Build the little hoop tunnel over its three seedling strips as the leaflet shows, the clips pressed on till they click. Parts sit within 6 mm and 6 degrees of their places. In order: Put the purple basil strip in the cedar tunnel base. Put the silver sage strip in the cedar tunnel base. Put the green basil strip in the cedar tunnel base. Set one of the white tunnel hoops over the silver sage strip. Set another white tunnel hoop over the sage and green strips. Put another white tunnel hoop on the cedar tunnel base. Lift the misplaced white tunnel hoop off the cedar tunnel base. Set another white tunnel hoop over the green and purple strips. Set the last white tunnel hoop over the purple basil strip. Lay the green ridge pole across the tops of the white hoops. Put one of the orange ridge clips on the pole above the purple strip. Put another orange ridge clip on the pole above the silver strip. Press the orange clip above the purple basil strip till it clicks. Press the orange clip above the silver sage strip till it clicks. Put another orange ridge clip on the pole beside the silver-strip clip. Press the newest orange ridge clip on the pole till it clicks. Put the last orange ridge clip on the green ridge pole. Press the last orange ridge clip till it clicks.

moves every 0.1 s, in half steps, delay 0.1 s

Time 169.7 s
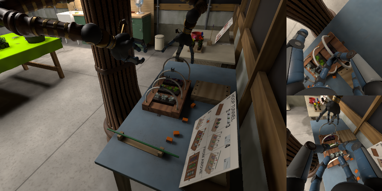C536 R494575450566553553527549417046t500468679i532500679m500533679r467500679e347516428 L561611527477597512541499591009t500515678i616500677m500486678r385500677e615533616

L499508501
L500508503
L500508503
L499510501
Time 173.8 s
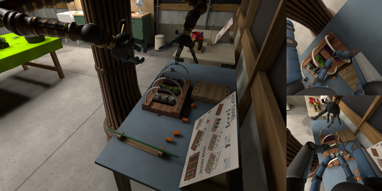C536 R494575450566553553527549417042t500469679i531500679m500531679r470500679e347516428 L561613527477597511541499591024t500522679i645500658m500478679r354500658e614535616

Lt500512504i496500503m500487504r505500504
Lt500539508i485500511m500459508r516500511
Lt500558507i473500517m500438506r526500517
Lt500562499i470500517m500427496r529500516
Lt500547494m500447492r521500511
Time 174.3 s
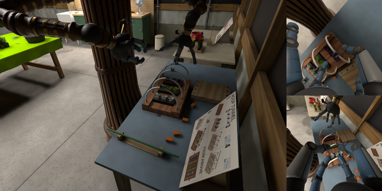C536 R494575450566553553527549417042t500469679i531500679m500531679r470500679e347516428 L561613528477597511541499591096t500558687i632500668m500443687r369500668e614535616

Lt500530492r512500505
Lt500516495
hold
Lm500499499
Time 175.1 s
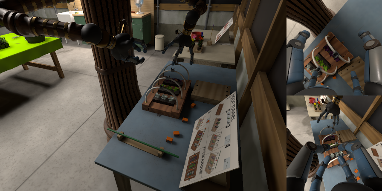C536 R494575450566553553527549417042t500469679i531500679m500531679r470500679e347516428 L561613528477597511541499591196t500609679i609500679m500391679r391500679e614534616

R494440486477508492500 L499424501493512504500t500491500i489500500m500511500r511500500e511458502
R491428475470510491500 L497402500492516506500t500493500i489500500m500510500r511500500
R489428462466510493500e474422522 L494392497490518507500t500495500i489500500m500511500r511500500
R487436452464510494500e479418522 L491390495490520507500t500495500i489500500m500511500r511500500e507474498
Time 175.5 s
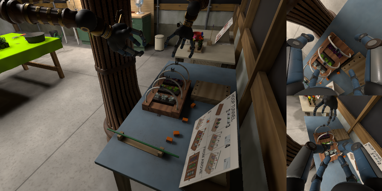C536 R493561445572558537524530408042t500469679i531500679m500531679r470500679e340500433 L561594527475596509551505586169t500595679i593500679m500407679r407500679e617524618

R488444445465510497500e484420520 L490392490490522507500t500494500i489500500m500510500r511500500e514458485
R488448442466510498500e489422520 L485394483489522509500t500493500i489500500m500511500r511500500e519446477
R490452441465508500500e496416519 L475396474489522509500t500492500i489500500m500511500r511500500e519452465
R488456440463508504500e503410517 L466404466487522507500t500492500i489500500m500511500r511500500e516466451
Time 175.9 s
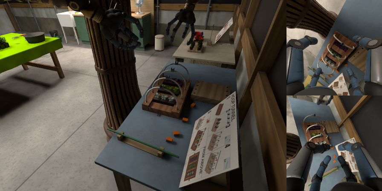C536 R491551433575564519518508402042t500469679i531500679m500531679r470500679e337486437 L559574524472596506562513578151t500588679i581500679m500418679r419500679e619516616

R487458438465508508500e510406515 L452428449486522506500t500491500i489500500m500511500r511500500e516480427
R487456438466506510500e517404516 L439454434485524508500t500491500i488500500m500512500r512500500e511496406
R488456437466506512500e520418511 L431490427483524506500t500491500i488500500m500512500r512500500e507518399
R487458435467506515500e516458501 L428520424482522505500t500491500i488500500m500512500r512500500e501534402
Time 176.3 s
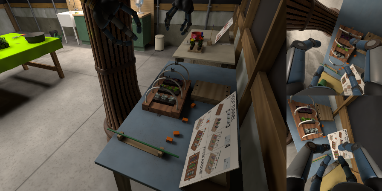C536 R488542419571570497514482403042t500469679i531500679m500531679r470500679e339466441 L549558514469595501573523564126t500577679i568500679m500432679r432500679e623511600

R487456435468506519500e510502487 L428536424482522505500t500489500i488500500m500512500r512500500e493542405
R487454432469504521500e510528471 L428538424480522503500t500489500i487500500m500513500r513500500e489544407
R488454428472504523500e521526460 L428540427480522501500t500488500i487500500m500513500r513500500e485542411
R486454424474504528500e534512455 L428540427480522501500t500487500i487500500m500513500r513500500e479538414
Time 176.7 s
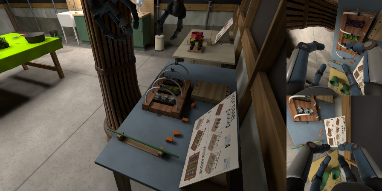C536 R485532403561576478515462409042t500469679i531500679m500531679r470500679e341464439 L534564497466594496582532547099t500564679i554500679m500446679r446500679e622518579

R486464418477502530500e544494453 L430540426479522499500t500487499i487500499m500513499r513500499e476536414
R488480414480502530500e551494449 L431540427479522499500t500487499i487500499m500514499r513500499e472534416
R489518421483502533500e556506443 L431540427477520498500t500487500i487500500m500513500r513500500e466530419
R491558434487500534500e562504443 L430540426479520496500t500488500i495500500m500505500r505500500e464530419
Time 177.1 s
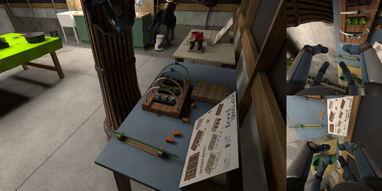C536 R481525384543583464523451416042t500469679i531500679m500531679r470500679e349465430 L518572480465593489589537527067t500548679i538500679m500462679r462500679e616525559

R494588456491498533500e565498446 L428538427480520495500t500488500i495500500m500505500r505500500e461524416
R496598477494498530500e565502449 L428538427480518495500t500497499m500503499e458520419
R500588494498500523500e557510454 L428540427480516495500t500495498i488500496m500512496r512500496e454520421
R499568504501500517500e544514465 L430540429480516495500t500498500i499500500m500501500r501500500e448520424
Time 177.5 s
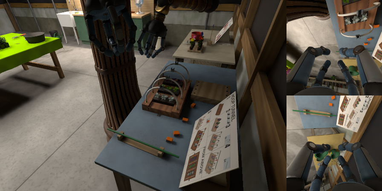C536 R479545371522588459537453420042t500469679i531500679m500531679r470500679e363466417 L501582461466592481593536506045t500535678i530500679m500470679r470500679e605530536

R499538507500498511500e529510478 L430540429481516493500t500497501e445516424
R499512507e514506488 L430540429483516492500t500498501
Re508502494 L430538426486510495500t500499499i499500499m500501499r501500499
L430538426491506497500t500492496i487500494m500513494r513500494
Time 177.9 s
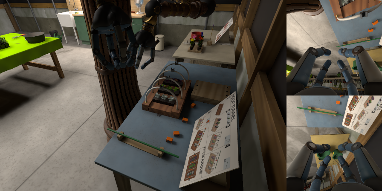C536 R479552372517590459540456420042t500469679i531500679m500531679r470500679e366467415 L486590444468591475595531491041t500532679i529500679m500471679r471500679e592532519

L431540427t500498500i501500500m500499500r499500500
L433540428496500499500t500498500i498500499m500502499r502500499
L443534438t500496499i494500498m500506498r506500498
L456524453t500492496i488500494m500512494r512500494e448506462
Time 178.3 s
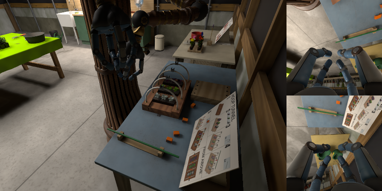C536 R479552372517590459540456420042t500469679i531500679m500531679r470500679e366467415 L472598430468591474595530488034t500528678i525500677m500475677r475500677e580535509

R500498506 L477512475t500502502i506500503m500494503r494500503
L494504495
hold
hold
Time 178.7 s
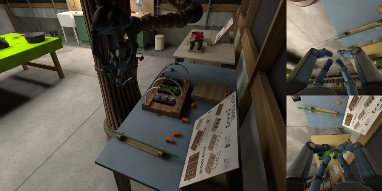C536 R479552372517590459540456420042t500469679i531500679m500531679r470500679e366467415 L466601423468591473595530488032t500527678i524500677m500476677r476500677e573536503

R500498503
Lm500499500
hold
R499496504
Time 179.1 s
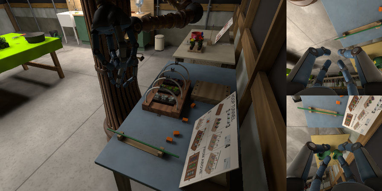C536 R479552372517590459540456420042t500469679i531500679m500531679r470500679e366467415 L466602423468591473595530488038t500529679i529500679m500471679r471500679e573536504

hold
hold
hold
R500494503 L500494503
